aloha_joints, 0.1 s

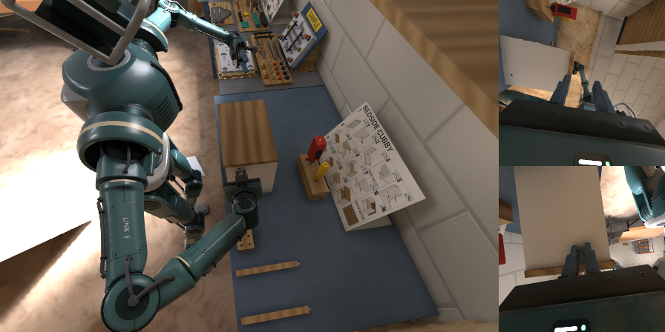R joints 61 86 -87 123 140 -43 89, 324 -192 1038, 5 86 -51, -100 2 -6, 12. L joints 55 78 -81 84 2 77 154, 420 309 1101, 13 -99 2, -1 2 100, 42. Torso joints 495. Base. Camera 283 -579 1712, 9 52 -85, 99 -16 1
[0.968, 1.359, -1.405, 1.471, 0.037, 1.351, 2.685, 0.38, 1.066, 1.498, -1.514, 2.150, 2.443, -0.751, 1.547, 0.11, 0.495, 0.000, 0.000, 0.000]

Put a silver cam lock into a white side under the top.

[0.968, 1.359, -1.405, 1.471, 0.037, 1.351, 2.685, 0.38, 1.067, 1.493, -1.514, 2.153, 2.436, -0.745, 1.555, 0.00, 0.495, 0.000, 0.000, 0.000]
